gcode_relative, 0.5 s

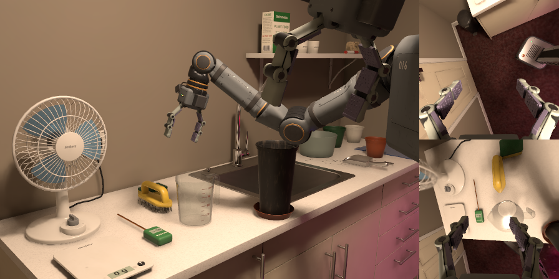R 616 -389 270, 30 3 -95, -78 -57 -26, 84. L 394 340 446, 28 -10 -96, -87 -45 -21, 106. Camera 495 782 507, 3 -98 -21, -100 -3 0

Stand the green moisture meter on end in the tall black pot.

T1 G91 G1 X24.2 Y82.7 Z-60.6 A-3.2 B4.8 C3.8 S84.3
T2 G91 G1 X0.1 Y0.4 Z-0.1
